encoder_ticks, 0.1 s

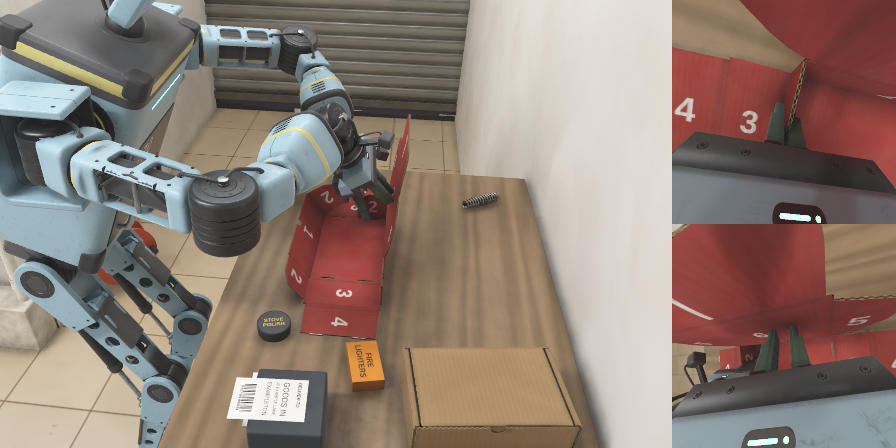R joints 111 29 -89 103 55 -69 82, 592 -56 181, 58 21 -79, 4 -97 -22, 16. L joints 108 27 -108 97 61 -65 78, 551 114 17, 35 -1 -94, -2 -100 0, 3. Torso joints 427. Base. Camera 560 -1042 799, -6 82 -58, 100 7 1
3313,2375,1038,3219,2676,1258,2977,16,3277,2360,825,3150,2737,1308,2940,3,427,0,0,2048

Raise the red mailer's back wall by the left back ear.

3301,2354,1038,3119,2693,1309,2904,0,3258,2350,817,3122,2735,1328,2926,0,427,0,0,2048
